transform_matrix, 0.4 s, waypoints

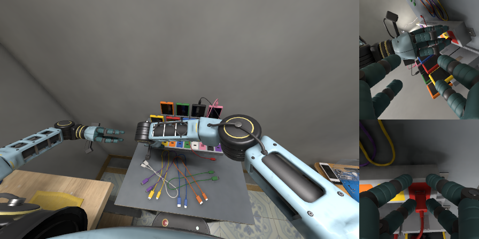R 447 178 56, 36 4 -93, -1 100 4, 15, tips 19 -15 131, 19 16 132, -19 16 133, -19 -11 132. L 406 333 151, 11 -97 -21, 58 23 -78, 43, tips 19 30 131, 19 -29 131, -19 -30 131, -19 30 131. Base. Camera 130 13 620, 66 8 -75, 13 -99 0
right matrix: -0.933 -0.014 0.359 0.447 0.000 0.999 0.041 0.178 -0.360 0.038 -0.932 0.056; gripper: 0.015; thumb: 0.019 -0.015 0.131; index: 0.019 0.016 0.132; middle: -0.019 0.016 0.133; ring: -0.019 -0.011 0.132
left matrix: -0.810 0.576 0.111 0.406 0.033 0.234 -0.972 0.333 -0.586 -0.783 -0.209 0.151; gripper: 0.043; thumb: 0.019 0.030 0.131; index: 0.019 -0.029 0.131; middle: -0.019 -0.030 0.131; ring: -0.019 0.030 0.131
base: 0.000 0.000 0.000

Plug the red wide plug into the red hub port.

right matrix: -0.937 -0.015 0.348 0.449 -0.002 0.999 0.038 0.178 -0.348 0.035 -0.937 0.050; middle: -0.019 0.002 0.128; ring: -0.019 0.004 0.125
left matrix: -0.808 0.580 0.107 0.406 0.040 0.235 -0.971 0.333 -0.588 -0.780 -0.213 0.151; index: 0.019 -0.030 0.131; ring: -0.019 0.029 0.132
